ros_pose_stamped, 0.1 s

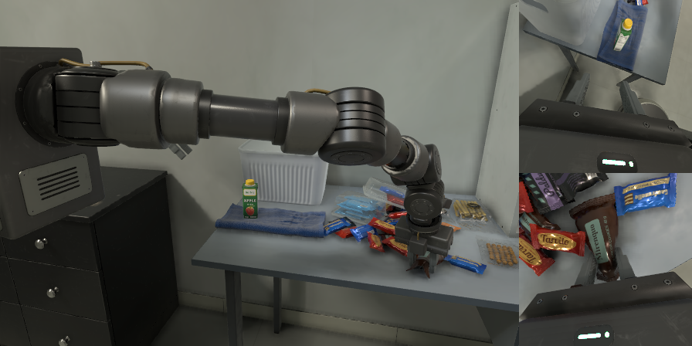R 516 -737 724, 33 -9 -94, -26 -97 0, 34. L 589 -20 912, 20 -62 -75, -95 -31 0, 55. Camera -309 -697 1197, 86 40 -31, 41 -91 -2
right_pose: {position: {x: 0.5164, y: -0.7371, z: 0.7240}, orientation: {x: 0.977, y: -0.127, z: 0.172, w: 0.022}}
right_gripper: {position: 0.0340}
left_pose: {position: {x: 0.5894, y: -0.0196, z: 0.9121}, orientation: {x: 0.757, y: -0.551, z: 0.285, w: 0.205}}
left_gripper: {position: 0.0547}

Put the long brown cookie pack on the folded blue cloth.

right_pose: {position: {x: 0.5098, y: -0.7442, z: 0.7264}, orientation: {x: 0.981, y: -0.091, z: 0.172, w: 0.016}}
right_gripper: {position: 0.0338}
left_pose: {position: {x: 0.5895, y: -0.0194, z: 0.9120}, orientation: {x: 0.757, y: -0.551, z: 0.285, w: 0.205}}
